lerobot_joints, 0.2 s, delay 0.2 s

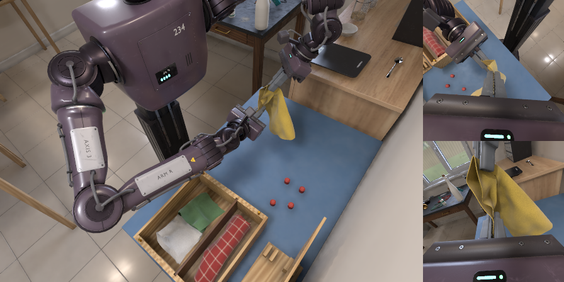R joints 63 31 -102 114 -7 8 70, 294 182 264, -16 95 -25, 96 10 -26, 3. L joints 133 72 -126 126 -78 46 -164, 310 212 351, -35 -44 -83, -78 63 0, 2. Torso joints 821. Base. Camera 651 -292 901, -48 34 -80, 69 72 -10
{"right_j1.pos": 62.8, "right_j2.pos": 31.1, "right_j3.pos": -101.8, "right_j4.pos": 113.6, "right_j5.pos": -7.3, "right_j6.pos": 7.9, "right_j7.pos": 69.8, "right_grip.pos": 2, "left_j1.pos": 132.9, "left_j2.pos": 71.7, "left_j3.pos": -126.1, "left_j4.pos": 125.6, "left_j5.pos": -77.6, "left_j6.pos": 46.2, "left_j7.pos": -164.0, "left_grip.pos": 2, "t1.pos": 821.0, "forward.pos": 0.0, "left.pos": 0.0, "turn_left.pos": 0.0}

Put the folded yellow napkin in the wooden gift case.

{"right_j1.pos": 68.0, "right_j2.pos": 31.6, "right_j3.pos": -101.0, "right_j4.pos": 116.0, "right_j5.pos": -14.1, "right_j6.pos": 4.2, "right_j7.pos": 73.5, "right_grip.pos": 0, "left_j1.pos": 131.6, "left_j2.pos": 75.5, "left_j3.pos": -126.5, "left_j4.pos": 124.7, "left_j5.pos": -76.0, "left_j6.pos": 46.9, "left_j7.pos": -163.4, "left_grip.pos": 0, "t1.pos": 821.0, "forward.pos": 0.0, "left.pos": 0.0, "turn_left.pos": 0.0}
